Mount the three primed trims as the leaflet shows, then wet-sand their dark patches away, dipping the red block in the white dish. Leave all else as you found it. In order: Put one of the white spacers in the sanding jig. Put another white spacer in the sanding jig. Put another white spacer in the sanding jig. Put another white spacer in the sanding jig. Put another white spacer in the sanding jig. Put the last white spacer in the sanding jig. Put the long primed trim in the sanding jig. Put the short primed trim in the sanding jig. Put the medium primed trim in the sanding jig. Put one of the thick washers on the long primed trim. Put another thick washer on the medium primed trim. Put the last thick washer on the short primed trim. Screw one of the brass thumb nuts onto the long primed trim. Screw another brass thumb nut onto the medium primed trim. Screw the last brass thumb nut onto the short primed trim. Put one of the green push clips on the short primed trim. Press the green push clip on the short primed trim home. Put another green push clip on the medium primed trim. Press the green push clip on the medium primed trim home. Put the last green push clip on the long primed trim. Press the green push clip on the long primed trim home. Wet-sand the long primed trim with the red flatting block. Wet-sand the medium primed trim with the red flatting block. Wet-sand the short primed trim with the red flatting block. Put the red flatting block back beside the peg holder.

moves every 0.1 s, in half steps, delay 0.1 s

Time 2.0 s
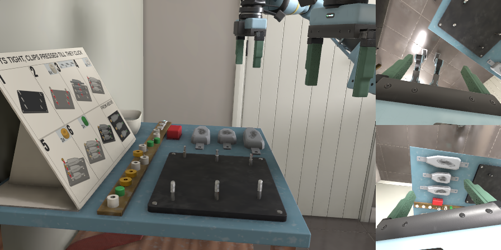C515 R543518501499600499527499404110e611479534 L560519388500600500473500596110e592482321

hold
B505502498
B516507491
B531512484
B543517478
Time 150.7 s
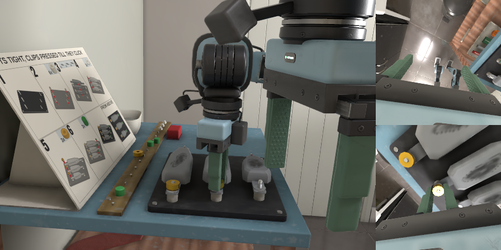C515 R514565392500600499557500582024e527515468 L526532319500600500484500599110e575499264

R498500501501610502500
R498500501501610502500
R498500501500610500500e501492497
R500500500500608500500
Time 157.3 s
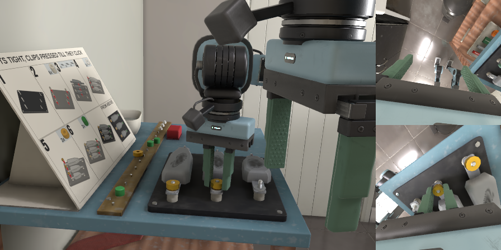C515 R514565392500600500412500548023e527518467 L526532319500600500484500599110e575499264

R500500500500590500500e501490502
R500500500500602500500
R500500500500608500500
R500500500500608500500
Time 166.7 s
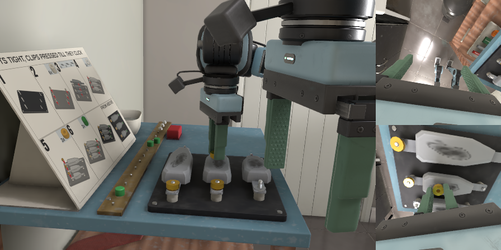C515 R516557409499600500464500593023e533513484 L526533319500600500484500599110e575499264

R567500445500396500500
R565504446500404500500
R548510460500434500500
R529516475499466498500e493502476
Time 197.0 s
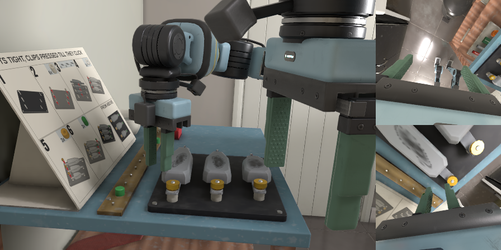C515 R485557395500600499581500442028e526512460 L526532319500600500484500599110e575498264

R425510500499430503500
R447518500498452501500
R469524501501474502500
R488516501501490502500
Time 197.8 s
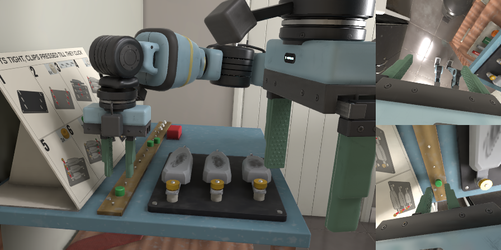C515 R469562395500600499600500492028e525516448 L526532319500600500484500599110e575498264

R500536500
R500540500
R500530500
R500516500
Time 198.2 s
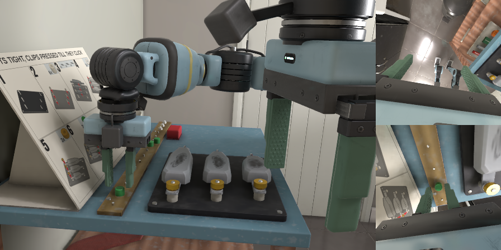C515 R469569395500600499600500492028e524520449 L526532319500600500484500599110e575498264

R500506500
hold
R500500500500500500472
hold
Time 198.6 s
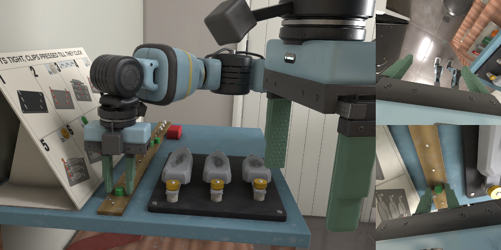C515 R469571395500600499600500492028e524520449 L526532319500600500484500599110e575498264

hold
hold
R500496500
R500476500
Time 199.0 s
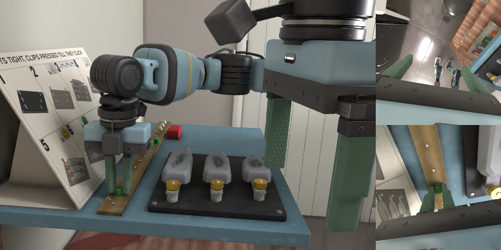C515 R469570395500600499600500492017e524520449 L526532319500600500484500599110e575498264

R506454501
R525438512
R548434528e507466563
R571454544e512478593
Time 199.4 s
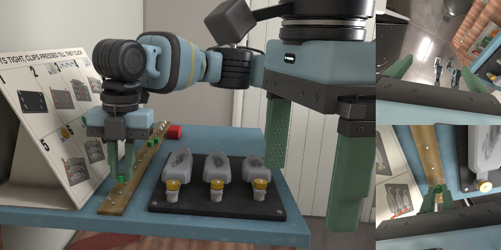C515 R472560397499600499600501492017e525514456 L526532319500600500484500599110e575498264

R586482553e517492600
R593498555
R595498554
R596504556
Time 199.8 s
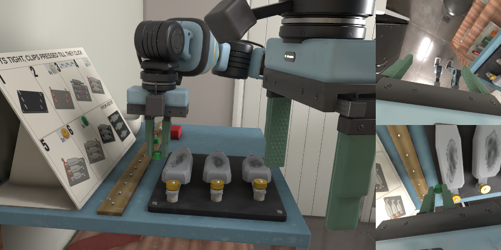C515 R488555407499600499600501492017e528513472 L526532319500600500484500599110e575498264

R593502555
R593502555e539500575
R595502554e543500575
R595502554e546498568
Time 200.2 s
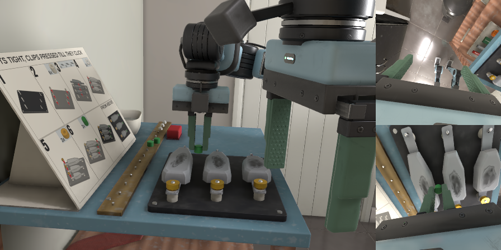C515 R508556419499600500600501492017e536515490 L526532319500600500484500599110e575498264

R593502555
R592502554
R586506548
R560510535
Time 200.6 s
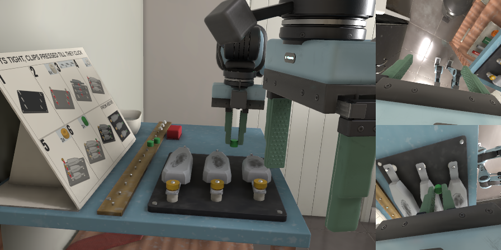C515 R529556431498600500600501492017e547515505 L526532319500600500484500599110e575498264

R535516520
R516512509
hold
hold
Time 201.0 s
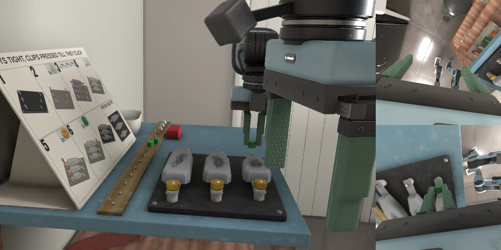C515 R538559436499600500600501492017e553516511 L526532319500600500484500599110e575498264

R500512500
R500522500
R500522500
R500518500
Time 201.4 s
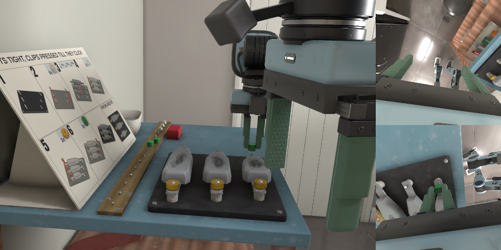C515 R538561436499600500600501492017e553517511 L526532319500600500484500599110e575498264

R500516500
R500514500
hold
hold
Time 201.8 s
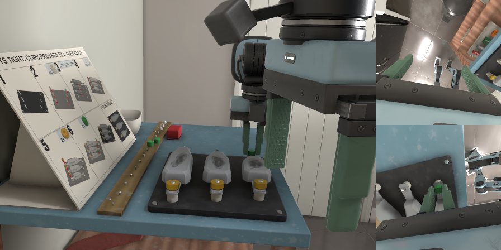C515 R538565436499600500600501492017e553519512 L526532319500600500484500599110e575498264

hold
R500502500500500500510
R500502500500500500508
hold
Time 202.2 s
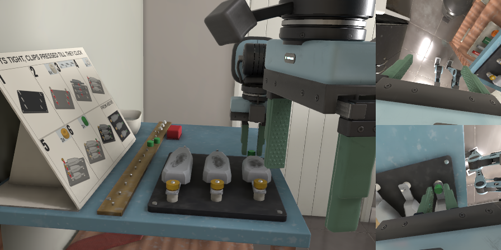C515 R538565436499600500600501492027e553519512 L526532319500600500484500599110e575498264

hold
R500492500
R500480500
R500478500
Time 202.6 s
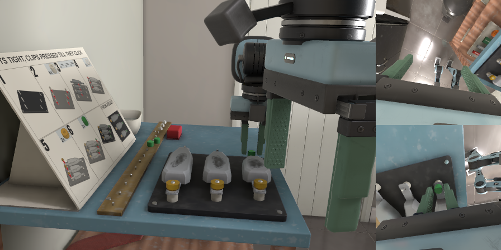C515 R538563436499600500600501492025e553518511 L526532319500600500484500599110e575498264

R500488500
R499494498
hold
R500500500
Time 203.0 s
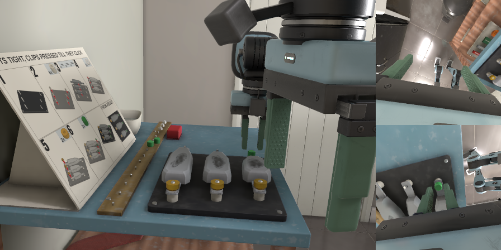C515 R538561436499600500600501492025e553518511 L526532319500600500484500599110e575498264

R501500502500500500475
hold
R500500500
hold
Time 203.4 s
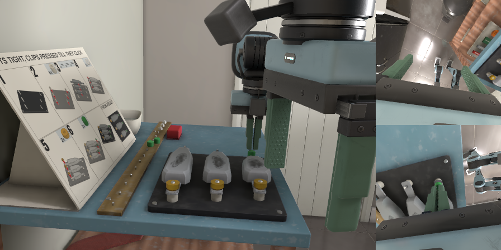C515 R538561436499600500600501492000e553518511 L526532319500600500484500599110e575498264

R499502498
R500508500
R500514500
R500518500
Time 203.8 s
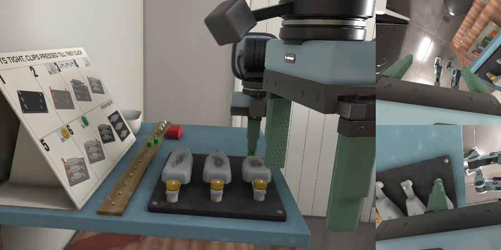C515 R538562436499600500600501492000e553518511 L526532319500600500484500599110e575498264

R500518500
R500526500e501504502
R500530500
R500532500
